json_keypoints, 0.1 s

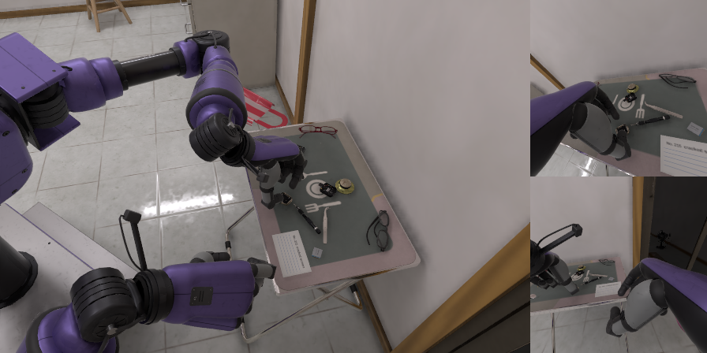R 749 344 90, -22 60 -77, 93 37 2, 19, tips 29 50 196, 29 115 198, 11 76 130, -17 70 115, -38 68 104. L 722 612 36, 21 0 -98, -15 -99 -3, 19, tips 29 -50 196, 29 -115 198, 11 -76 130, -17 -70 116, -37 -68 105. Camera 1003 58 844, -35 55 -76, 84 54 0
{"right": {"points": [775.1, 271.4, 181.5, 730.3, 336.6, 89.2, 766.8, 350.9, 89.9], "thumb": [29.4, 49.9, 195.7], "index": [29.2, 115.0, 198.2], "middle": [10.8, 75.8, 129.9], "ring": [-17.1, 70.2, 115.3], "little": [-37.6, 67.9, 104.5]}, "left": {"points": [696.4, 612.8, 153.6, 719.3, 592.9, 35.8, 725.0, 631.8, 37.0], "thumb": [29.3, -49.8, 196.2], "index": [29.3, -114.7, 198.2], "middle": [10.8, -75.8, 130.2], "ring": [-17.4, -70.1, 115.9], "little": [-37.4, -68.2, 104.5]}}

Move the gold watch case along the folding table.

{"right": {"points": [775.8, 271.4, 179.2, 730.7, 336.4, 86.9, 767.3, 350.9, 87.5], "thumb": [29.5, 49.2, 195.7], "index": [28.9, 114.1, 197.8], "middle": [10.4, 76.7, 130.1], "ring": [-17.2, 70.3, 115.3], "little": [-37.3, 67.9, 104.2]}, "left": {"points": [697.2, 613.5, 150.9, 719.4, 593.2, 33.1, 725.1, 631.9, 34.0], "thumb": [29.5, -49.3, 196.2], "index": [28.9, -113.8, 197.4], "middle": [10.4, -75.7, 131.0], "ring": [-17.5, -69.9, 116.2], "little": [-37.1, -67.6, 104.8]}}
